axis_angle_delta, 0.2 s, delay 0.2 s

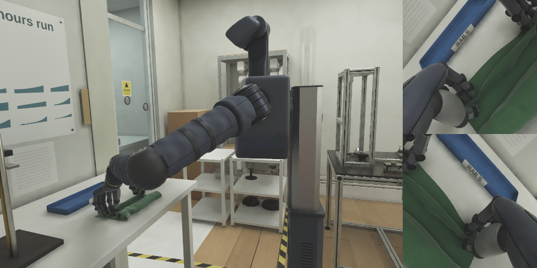R 552 12 16, 1 0 -100, 99 11 1, 2, tips 15 34 125, 21 48 125, 4 53 126, -13 54 122, -28 57 110. L 570 180 15, 1 0 -100, -90 44 -1, 11, tips 15 -32 124, 21 -58 125, 4 -58 125, -13 -49 122, -28 -55 109. Base. Camera 1 976 421, 26 -95 -14, -97 -26 -4

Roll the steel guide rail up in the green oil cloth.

right position: -0.1 -0.1 -0.2; rotation: -0.78 0.46 -0.43 0.1; gripper: 0.0; thumb: 0.1 1.0 -0.2; index: 0.0 -0.3 -0.1; middle: 0.0 -0.6 0.0; ring: 0.0 -0.7 0.0; little: 0.0 -0.7 0.0
left position: -0.1 0.2 -0.2; rotation: -0.42 0.87 0.25 0.1; gripper: 0.0; thumb: 0.0 -0.7 0.0; index: 0.0 0.7 0.0; middle: 0.0 0.7 0.0; ring: 0.0 0.2 0.0; little: 0.0 0.6 0.0
base: 0.0 0.0 0.0
